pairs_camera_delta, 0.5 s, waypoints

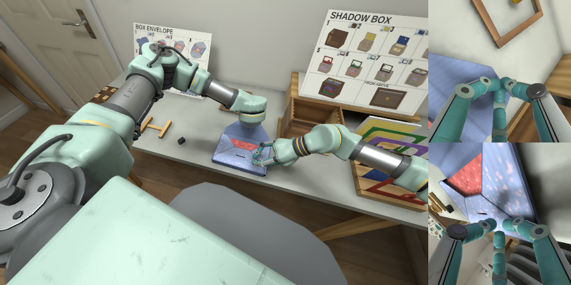R 159 66 617, -65 32 68, 17 94 -28, 11, tips 0 -14 146, 11 7 147, -12 6 147. L 159 -105 721, 20 -2 98, 25 -97 -7, 0, tips 0 9 147, 6 -3 145, -5 -3 145. Base. Head 29 53. Camera 580, 0 -59 -81

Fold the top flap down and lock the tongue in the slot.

R: position x=+0 y=+0 z=+0 rotation rx=+0.0 ry=+0.0 rz=+0.0 grip=+2 thumb thumb_x=+0 thumb_y=+0 thumb_z=+0 index index_x=+2 index_y=+1 index_z=+1 middle middle_x=+0 middle_y=+0 middle_z=+0 | L: position x=+0 y=+0 z=+2 rotation rx=+0.7 ry=+0.1 rz=-0.1 grip=+8 thumb thumb_x=+0 thumb_y=-16 thumb_z=-10 index index_x=-17 index_y=+10 index_z=-12 middle middle_x=+18 middle_y=+10 middle_z=-13 | base forward=+0 left=+0 turn_left=+0.0
